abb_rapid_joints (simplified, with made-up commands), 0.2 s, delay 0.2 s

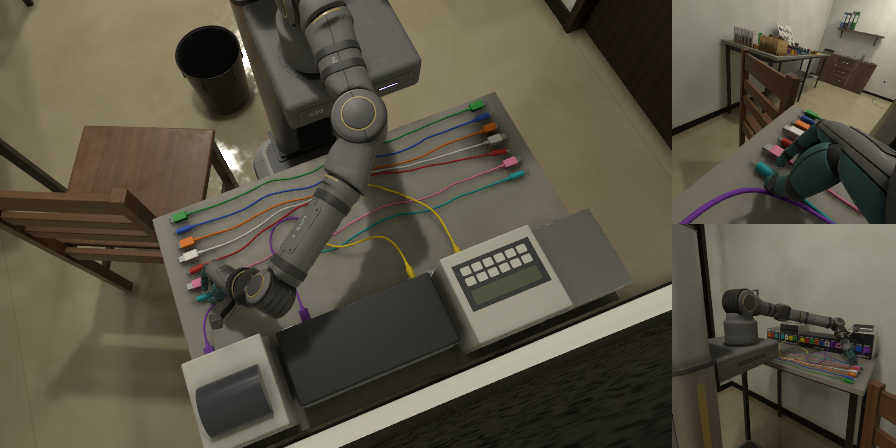R joints -6 99 -82 61 46 75 138, 424 -366 26, 7 -52 -85, -99 -14 0, 7, tips 13 25 105, 13 53 105, 5 36 63. Torso joints 572. Base. Camera 732 -175 974, -34 9 -94, 37 93 -5
MoveAbsJ [-5.9,99.5,-81.5,61.4,45.8,74.9,138.1], v10, fine, tool0;
g_MoveTo 6.6;
Set_thumb [12.5,25.4,104.7];
Set_index [12.8,52.7,105.4];
Set_middle [5.3,36.4,62.6];
Set_torso [571.5];
Set_base [0.0,0.0,0.0];

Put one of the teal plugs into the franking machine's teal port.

MoveAbsJ [-4.2,100.9,-80.8,58.6,46.0,74.3,139.8], v60, fine, tool0;
g_MoveTo 7.0;
Set_thumb [12.8,25.2,104.6];
Set_index [12.9,52.9,105.8];
Set_middle [5.3,36.5,61.9];
Set_base [0.1,0.1,0.0];
